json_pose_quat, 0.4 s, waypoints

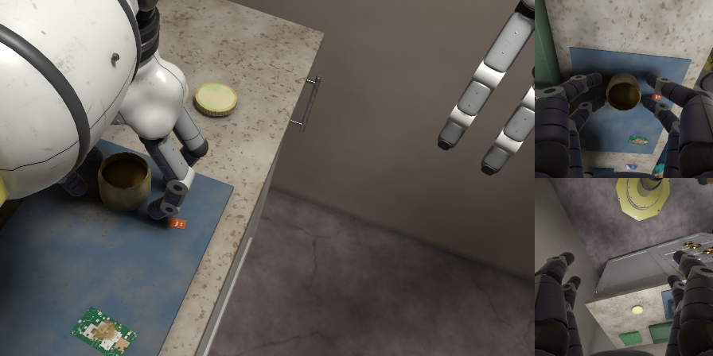R 467 0 226, 0 0 -100, -46 89 0, 202, tips 29 -117 235, 29 116 235, -29 116 235, -29 -116 235. L 645 458 41, 0 0 -100, -65 -76 0, 90, tips 29 58 235, 29 -58 235, -29 -57 234, -29 57 234. Camera 179 605 667, 49 -42 -77, -47 -87 17
{"right": {"position": [0.467, 0.000, 0.226], "rotation": [0.000, 0.239, -0.971, 0.000], "gripper": 0.202, "thumb": [0.029, -0.117, 0.235], "index": [0.029, 0.116, 0.235], "middle": [-0.029, 0.116, 0.235], "ring": [-0.029, -0.116, 0.235]}, "left": {"position": [0.645, 0.458, 0.041], "rotation": [0.001, 0.937, -0.349, 0.000], "gripper": 0.090, "thumb": [0.029, 0.058, 0.235], "index": [0.029, -0.058, 0.235], "middle": [-0.029, -0.057, 0.234], "ring": [-0.029, 0.057, 0.234]}}

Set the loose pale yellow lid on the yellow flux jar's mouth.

{"right": {"position": [0.467, 0.000, 0.227]}, "left": {"position": [0.658, 0.437, 0.096], "gripper": 0.091, "thumb": [0.030, 0.058, 0.235]}}
